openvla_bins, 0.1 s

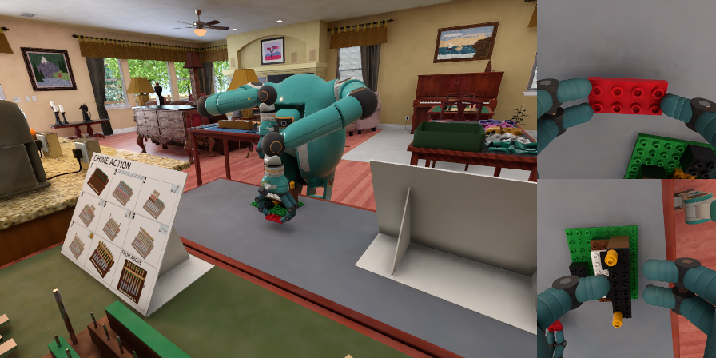R 6 -81 1050, 4 94 33, 67 -27 69, 25, tips 0 -22 129, 12 20 131, -12 20 131. L 23 121 856, 4 94 34, -83 -16 53, 53, tips 0 36 133, 12 -34 134, -12 -34 134. Base. Camera 436, -4 -94 -33

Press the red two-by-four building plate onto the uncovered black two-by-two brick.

128 128 128 128 128 128 50 128 128 128 128 128 128 128 128 128 125 120 139 130 132 130 76 128 128 128 128 128 128 128 128 128 128 128 128
